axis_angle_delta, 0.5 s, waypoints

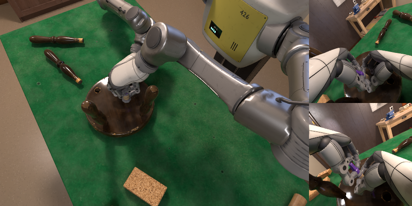R 574 14 57, 36 81 -47, 91 -40 0, 5, tips 17 36 122, 19 66 123, 7 49 68, -11 47 60. L 572 10 84, 0 0 -100, -95 32 0, 4, tips 17 -37 122, 19 -65 123, 7 -49 68, -11 -46 60. Camera 698 327 640, -29 -37 -88, -83 56 4

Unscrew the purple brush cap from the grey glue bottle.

right position: 0.0 0.0 0.0; rotation: -0.38 -0.56 -0.74 0.1; gripper: 0.0; thumb: 0.5 3.2 -1.7; index: 0.6 -2.9 -1.9; middle: 0.0 0.0 0.0; ring: 0.0 0.0 0.0
left position: 0.0 0.0 0.0; rotation: 0.00 0.01 1.00 6.8; gripper: 0.0; thumb: 0.3 -3.2 -1.7; index: 0.7 2.9 -2.0; middle: 0.0 0.0 0.0; ring: 0.0 0.1 0.0
